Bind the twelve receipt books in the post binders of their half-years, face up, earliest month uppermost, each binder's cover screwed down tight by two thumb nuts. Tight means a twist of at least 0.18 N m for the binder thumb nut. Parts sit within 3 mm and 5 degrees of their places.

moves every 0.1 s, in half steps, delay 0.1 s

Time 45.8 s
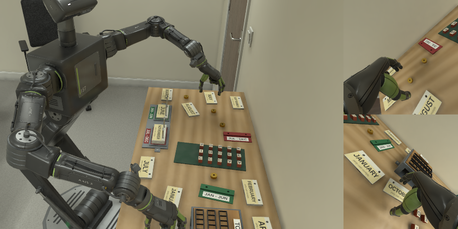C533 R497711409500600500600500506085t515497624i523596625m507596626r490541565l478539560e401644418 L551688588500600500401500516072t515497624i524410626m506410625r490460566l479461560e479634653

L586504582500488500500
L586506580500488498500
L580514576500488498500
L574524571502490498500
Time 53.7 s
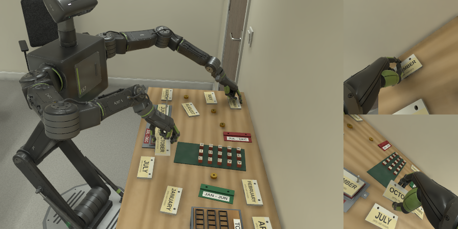C533 R494688494500600499600500499051t515514625i524580626m507580625r490542556l478542551e425628429 L579718617500600500400500499000t532422594i529389621m505459564r490463558l478463555e488644644

R488498625502504500500e588494582
R488500623500504500500e585496592 Li500501500
R488504615e575502596
R487508607500502500500e563504593
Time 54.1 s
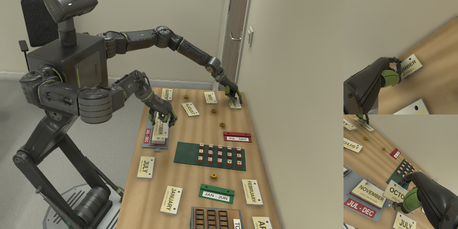C533 R492689521500600500600500496051t515514625i524580626m507580625r490542556l478542551e444626446 L580718617500600500400500499000t532422594i529389621m505459564r490463558l478463555e488644644

R490516583502502500500 Li500502500
R492522550502502500500 Li499502500
R495518522
Li499502501
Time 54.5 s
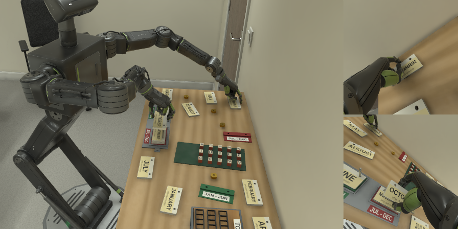C533 R491693536500600500600500495051t515514625i524580626m507580625r490542556l478542551e455628462 L580718617500600500400500499000t532422594i529390621m505459564r490463558l478463555e488644644

R498500498 Li500503501
hold
Li500502501
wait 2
R496498496 Li500500501
Li500499500
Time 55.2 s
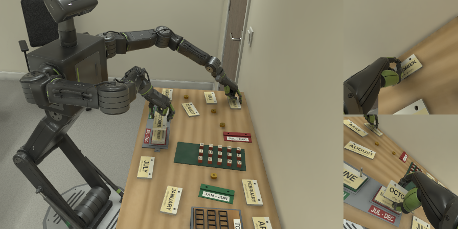C533 R491693536500600500600500495051t515514625i524580626m507580625r490542556l478542551e455629463 L579718617500600500400500499000t532422594i528392622m505459564r490463558l478463555e488644644

Li500499500
Li500499499
Li500499499
R498498500498500500500 Li500498499
R498500502496502500500
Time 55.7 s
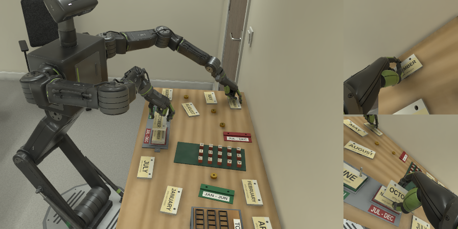C533 R491694536500600500600500495051t515514625i524580626m507580625r490542556l478542551e455629462 L579718617500600500400500499000t532422594i529391621m505459564r490463558l478463555e488644644

R496504506496502498500
R494506508494502498500
R494508506494502498500
R496510504496500498500
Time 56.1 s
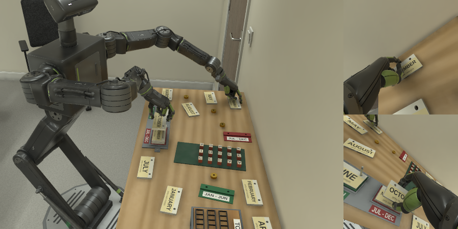C533 R490695537501600496600499493051t515514625i524580626m507580625r490542556l478542551e456629466 L579718617500600500400500499000t532422594i529390621m505459564r490463558l478463555e488644644

R498514500
R498510498 Li501500501
Li501501501
hold
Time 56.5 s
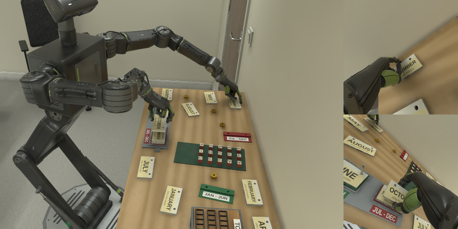C533 R490697538501600495600498494051t515513625i524580626m507580625r490542556l478542551e457631467 L579718617500600500400500499000t532422594i529389621m505459564r490463558l478463555e488644644

Li500499499
R498500500
R498512500 Li500500499
R498528498 Li500502500
R496544498 Li500502501
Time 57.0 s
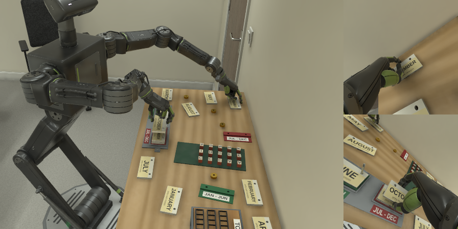C533 R491699538501600495600498494051t515513625i524580626m507580625r490542556l478542551e457632467 L579718617500600500400500499000t532422594i529389621m505459564r490463558l478463555e488644644

R496552498e504530508 Li500502501
R496542500e504520510 Le500500498
R496526500
R498508498
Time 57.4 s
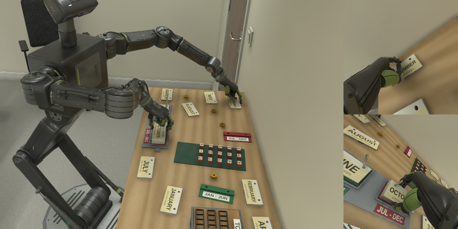C533 R490709538501600495600499494051t515513625i524580626m507580625r490542556l478542551e458637469 L579718617500600500400500499000t532422594i529391621m505459564r490463558l478463555e488644644

Li500499500
R498504498
hold
Rt501511499i499496500m500493499 L498494498
R498502498t500504500i500499500m500498500 L498482498i499500500
